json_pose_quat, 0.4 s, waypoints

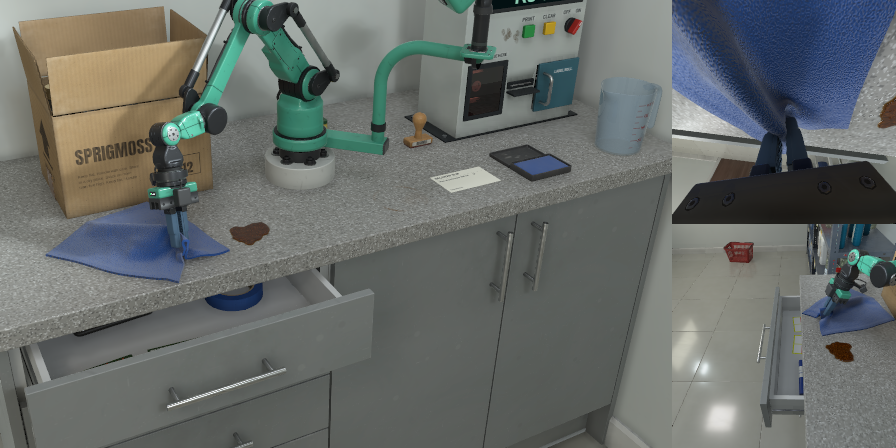R 380 -89 37, 28 21 -94, -86 49 -14, 5. Camera 1498 499 761, -84 -23 -49, -28 96 2
{"arm": {"position": [0.380, -0.089, 0.037], "rotation": [0.176, -0.506, 0.844, 0.021], "gripper": 0.005}}

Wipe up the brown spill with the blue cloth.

{"arm": {"position": [0.296, -0.057, 0.027], "rotation": [0.092, -0.608, 0.787, -0.046], "gripper": 0.004}}
